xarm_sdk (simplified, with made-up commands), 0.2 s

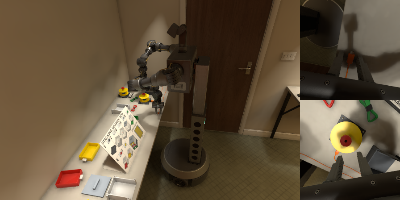R 474 -171 167, 0 0 -100, 77 -64 0, 34. L 268 34 13, 0 0 -100, 100 10 0, 32. Base. Camera -186 1339 1068, 32 -78 -54, -94 -33 -8
right.set_servo_cartesian([474.3, -171.5, 166.7, 180.0, 0.2, 50.2])
right.set_gripper_position(262)
left.set_servo_cartesian([268.4, 34.3, 12.9, -179.9, 0.1, 95.6])
left.set_gripper_position(248)
base.move(0.0, 0.0, 0.0)

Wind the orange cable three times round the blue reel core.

right.set_servo_cartesian([474.3, -171.3, 166.7, 179.9, 0.2, 50.3])
left.set_servo_cartesian([268.6, 34.3, 12.7, -179.9, 0.1, 95.6])
left.set_gripper_position(1)
